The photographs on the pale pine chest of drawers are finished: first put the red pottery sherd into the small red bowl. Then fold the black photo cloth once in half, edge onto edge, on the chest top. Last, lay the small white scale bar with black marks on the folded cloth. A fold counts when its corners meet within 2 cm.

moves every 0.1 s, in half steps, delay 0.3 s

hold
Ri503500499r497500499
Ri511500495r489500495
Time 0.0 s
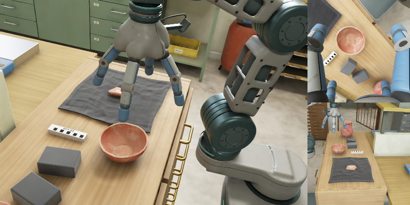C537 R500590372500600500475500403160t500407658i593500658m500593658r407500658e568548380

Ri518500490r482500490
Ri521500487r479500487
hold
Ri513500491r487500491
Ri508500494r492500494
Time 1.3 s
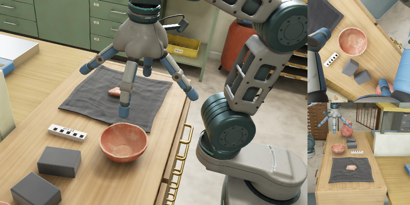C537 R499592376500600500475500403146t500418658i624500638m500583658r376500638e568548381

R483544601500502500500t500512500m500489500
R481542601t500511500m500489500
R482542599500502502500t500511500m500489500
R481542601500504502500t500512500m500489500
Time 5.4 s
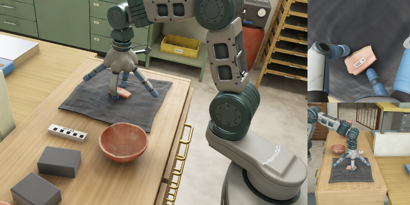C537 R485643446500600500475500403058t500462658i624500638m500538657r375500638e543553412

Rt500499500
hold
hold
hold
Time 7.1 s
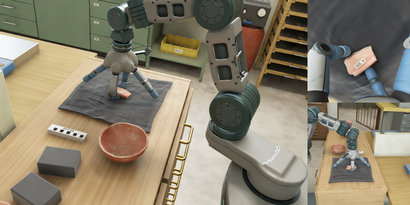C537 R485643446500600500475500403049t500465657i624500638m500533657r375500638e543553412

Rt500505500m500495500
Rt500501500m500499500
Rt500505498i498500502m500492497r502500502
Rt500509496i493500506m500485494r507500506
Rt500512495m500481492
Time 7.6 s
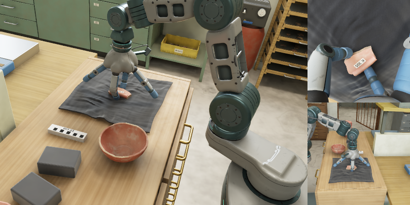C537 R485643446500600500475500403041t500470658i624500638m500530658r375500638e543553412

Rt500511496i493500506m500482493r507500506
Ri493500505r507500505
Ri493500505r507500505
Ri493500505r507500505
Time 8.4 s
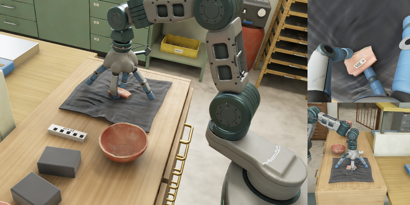C537 R485643446500600500475500403039t500471657i610500649m500529658r390500649e543553412

R502450498500512500500
R500430496500518500500i496500502r505500502
R501420480500522500500i495500502r505500503
R507420460500524500500
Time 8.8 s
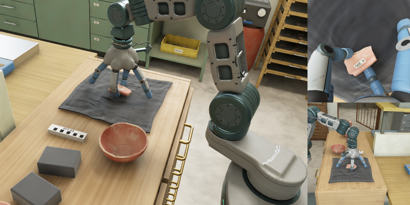C537 R485637446500600500471500404039t500471657i603500653m500529658r396500653e544552411

R512440439500526500500i496500502r504500502
R513466423500530500500
R514488411500530500500r501500500
R514496403500526500500
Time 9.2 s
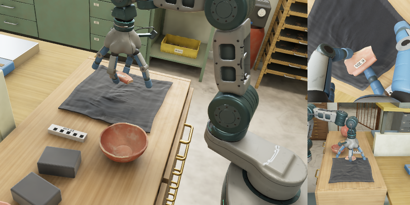C537 R486623440500600500456500410039t500471657i599500655m500529658r401500655e548550407

R517500399498524500500
R517502399498524498500
R517502399498524498500
R517502399498524500500
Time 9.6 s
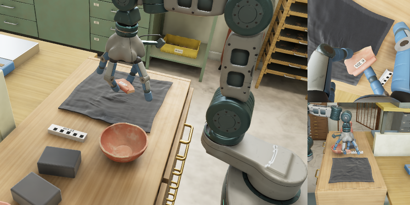C537 R489620421499600501438500421039t500471657i598500656m500529658r402500656e556547395

R516502405500526500500
R516504413500528500500
R513506417498522498500
R513510421498514498500
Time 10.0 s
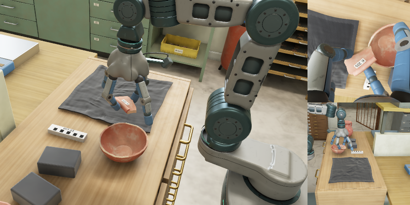C537 R493620397499600501423500436039t500471657i598500656m500529658r402500656e564547384

R510512439498510500500
R507512458498508500500
R503506478
R501502492
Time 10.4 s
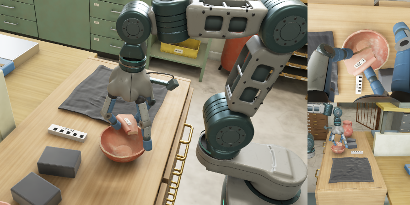C537 R496623380500600501415500447039t500471657i598500656m500529658r402500656e568548378

hold
hold
R496512506
R493526512
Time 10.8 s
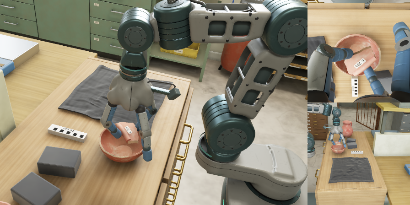C537 R497624377500600500414500449039t500471657i598500656m500529658r402500656e568548378

R493540514
R495546512
R498542506
R500532502
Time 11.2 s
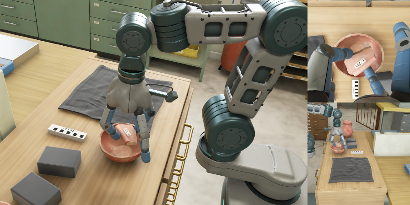C537 R495629379500600500414500449039t500471657i598500656m500529658r402500656e566547378

R500524500
R500516500
R500508500
hold
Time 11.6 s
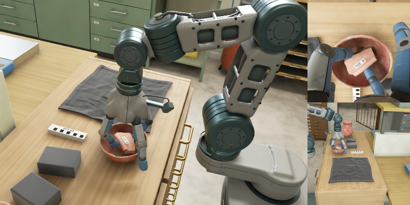C537 R495636380500600500414500449039t500471657i597500656m500529658r402500656e563547378

R500500500
hold
Rt500508497m500487495
Rt500503499m500496498
Rt500499500m500501500
Rt500497500m500503500
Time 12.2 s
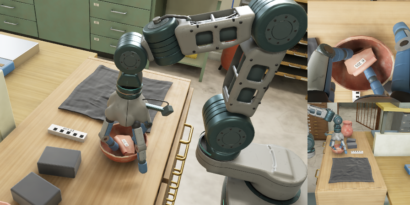C537 R495638380500600500414500449041t500471657i597500656m500530658r402500656e563547378

Rt500495500m500504500
Rt500494500i513500493m500505499r487500493
Rt500496500i515500491r485500491
Ri518500488m500502500r482500489
Ri514500490r486500490
Ri512500491r489500491
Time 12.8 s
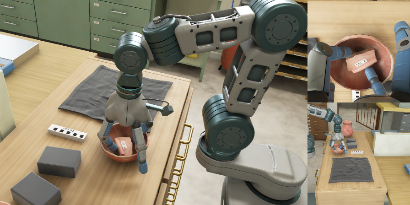C537 R495638380500600500414500449050t500465657i603500653m500534657r397500653e563547378

Ri509500493r492500493
hold
Rr497500497
R500498500
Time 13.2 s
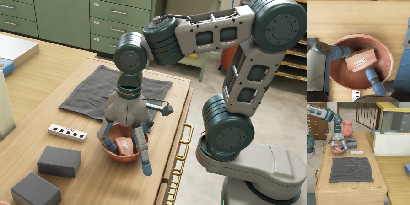C537 R495638380500600500414500449052t500464657i621500641m500536658r379500641e563547378

R500484500r499500499
R500468500
R502452500500502500500r500500501
R500442502500506500500
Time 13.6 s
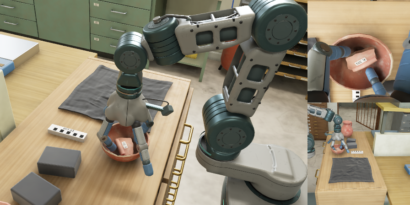C537 R495636380500600500414500449052t500464657i624500639m500536658r377500638e563547378

R490434507500516500500r499500500
R481434515500528500500t500505501m500494500
R470456526500534500500t500511501m500487500
R460482535500536498500t500512500
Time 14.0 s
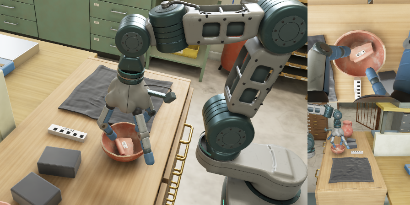C537 R495626380499600500413499452052t500464657i624500639m500536658r376500638e566547378

R447500547500536498500t500503499m500496499
R436506554500536500500t500506498i498500502m500491497r502500502
R434508558500536502500t500502499i500500499m500497499r501500500
R432508558500536502500t500507498i497500502m500491497r502500502
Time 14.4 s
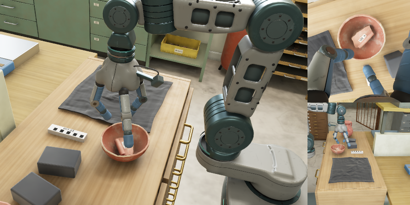C537 R486618387500600500402500478031t500475657i624500638m500525658r376500638e557547379

R432508558502536502500t500508497i494500505m500489495r506500505
R434510556502536502500t500508497i493500505m500488495r507500506
R438512552500536502500t500497502i503500498m500503502r498500498
R442518552500536502500t500498501i502500499m500501501r499500499
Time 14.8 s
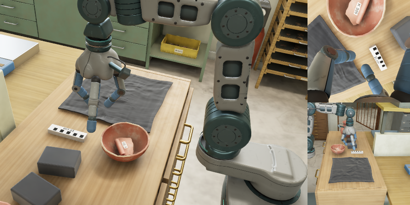C537 R471620400500600500400500505017t500481655i621500640m500517655r378500640e541549384

R440530552502534502500t500495503i505500496m500510505r494500495
R438538552502534502500i503500497
R443540548500532502500
R451538543500530502500
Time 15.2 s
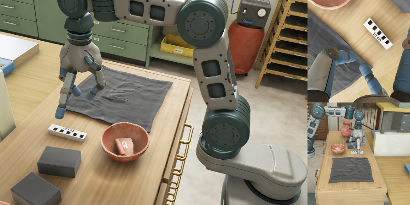C537 R458624411500600500405500532016t500481656i622500640m500516655r378500640e527555390

R466528532502522502500
R477518519502514502500
R490508507
R498502502500502500500
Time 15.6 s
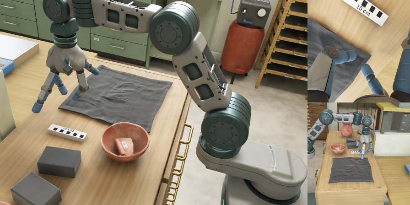C537 R448631420500600500413500550023t500479657i624500638m500521657r376500638e517562395

hold
hold
R502516502
R506530506
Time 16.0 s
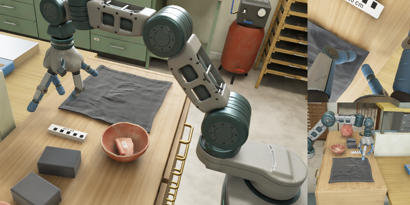C537 R446633421500600500416500554024t500479657i624500638m500521657r376500638e514565396

R505538508
R506538506
R504532502
R502522500
R500510500
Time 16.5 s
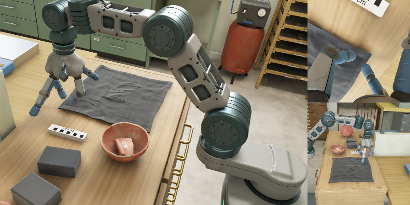C537 R447639423500600500416500554024t500479657i624500638m500521657r376500638e514565397

R500504500
hold
hold
hold
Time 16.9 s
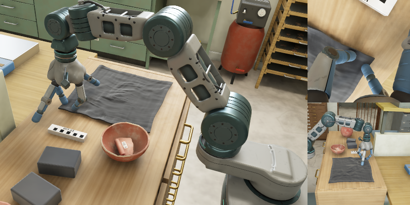C537 R448643423500600500416500554024t500479657i624500638m500521657r376500638e514566397

R500504500
Rt500499500
R500506500t500499501
Rt500504501m500496501
R500506500m500496500
Rt500505500m500496500
Rt500506500m500495500
Rt500506500m500495500
R500508500t500505500
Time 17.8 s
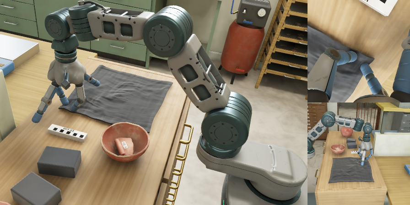C537 R448643423500600500416500554017t500482658i624500638m500518657r376500638e514565397

Rt500505500m500495500
Rt500505500m500496500
Rt500505500m500496500
Rt500501499m500499499
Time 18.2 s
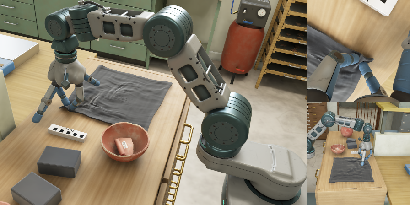C537 R448643423500600500416499554005t500489657i624500638m500513657r376500638e514565397

Rt500511494i498500501m500484491r502500502
R498508502t500520487i495500504m500470480r505500505
Rt500526482i493500506m500462472r507500506
Ri493500505r507500506
Ri493500505r507500506
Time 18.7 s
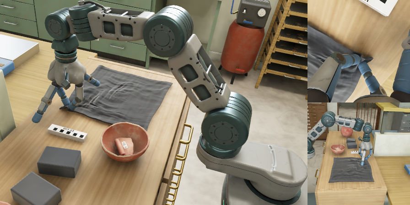C537 R448643423500600500416499554002t500491657i623500639m500512657r376500638e514566397

Ri493500505r507500505
Ri493500505r507500505
Ri493500505r506500504
R502500498502498502500i493500505r507500505
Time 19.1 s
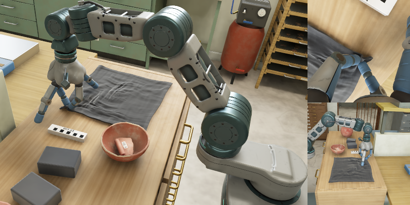C537 R448643423500600500416499554001t500492657i615500645m500511657r384500645e514566397

R506494498502498504500i493500504r507500504
R508484499504498506500i492500504r505500503
R510476499505498510500i493500504r501500500
R512470495507498510500i494500503r502500501
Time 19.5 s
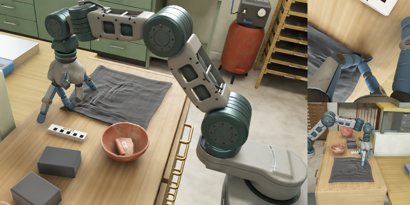C537 R448643423499600501415498553001t500492657i607500651m500511657r392500651e516564397

R512468497507498510500r503500501
R510472497505498508500i497500501r504500502
R510476499505498508500r504500502
R508482499504498506500r505500502
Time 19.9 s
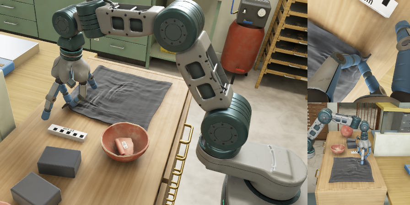C537 R450638422491599505415490552001t500492657i599500655m500511657r396500653e522558393

R504488498502498504500
R502494500
hold
hold
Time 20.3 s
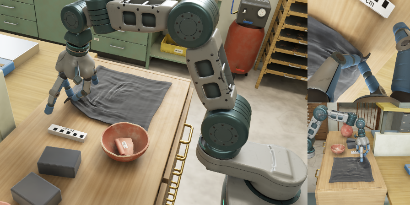C537 R451633422486599508415484550001t500492657i597500656m500511657r400500655e527555391

hold
R506492498504496504500
R514480495505490510500
R529468492507482516500
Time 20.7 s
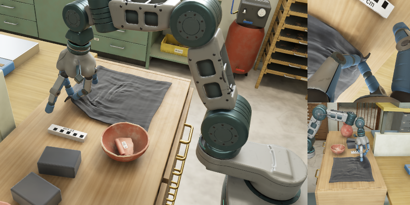C537 R452633422485599508415483550001t500492657i597500656m500511657r403500656e527555391

R537464492509478519500
R541466493509476521500
R539470492507474520500
R536476494503472520500
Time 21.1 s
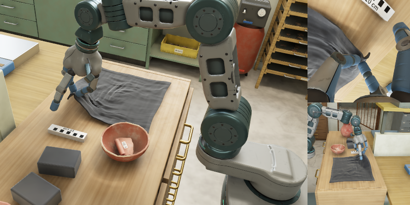C537 R457627421473596511412471538001t500492657i597500656m500512658r403500656e540549387

R532482494501472520500
R532486494501472520500
R536486494501472520500
R538486494503470520500
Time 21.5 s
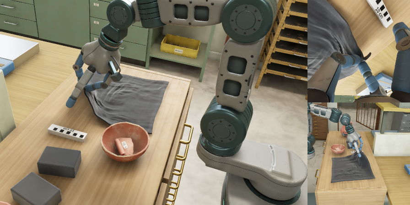C537 R464621419457590508412456519001t500492657i597500656m500512658r403500656e556547385

R539490492503470520500
R539496492501472520500
R539498492499472520500
R539502492497470518500
